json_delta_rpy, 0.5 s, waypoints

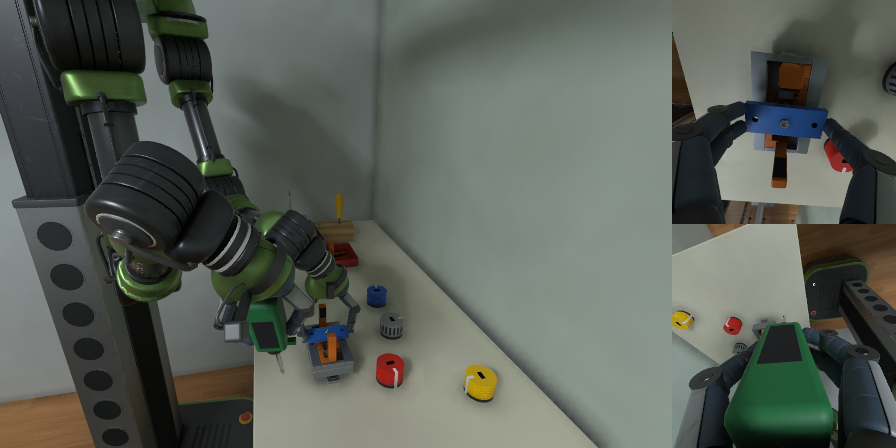R 324 -436 256, 8 37 -93, -100 9 -5, 35, tips 0 -27 145, 12 26 146, -12 26 146. L 420 -215 78, -1 0 -100, 100 9 -1, 83, tips 0 51 145, 12 -48 146, -12 -49 146. Base. Camera 365 -823 538, 12 93 -34, 99 -12 0

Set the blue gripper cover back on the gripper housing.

{"right": {"position": {"x": -0.3, "y": -0.1, "z": 1.1}, "rotation": {"roll": -0.1, "pitch": 0.0, "yaw": 0.0}, "grip": 0.17, "thumb": {"thumb_x": 0.0, "thumb_y": 28.9, "thumb_z": -11.9}, "index": {"index_x": 0.0, "index_y": -24.1, "index_z": -9.0}, "middle": {"middle_x": 0.0, "middle_y": -23.6, "middle_z": -7.6}}, "left": {"position": {"x": -1.3, "y": 0.0, "z": -6.9}, "rotation": {"roll": -0.8, "pitch": 0.1, "yaw": 0.6}, "grip": 0.54, "thumb": {"thumb_x": 0.0, "thumb_y": -15.0, "thumb_z": -0.1}, "index": {"index_x": 0.0, "index_y": 13.0, "index_z": -0.1}, "middle": {"middle_x": 0.0, "middle_y": 11.9, "middle_z": 0.0}}, "base": {"forward": 0.0, "left": -0.2, "turn_left": 0.0}}
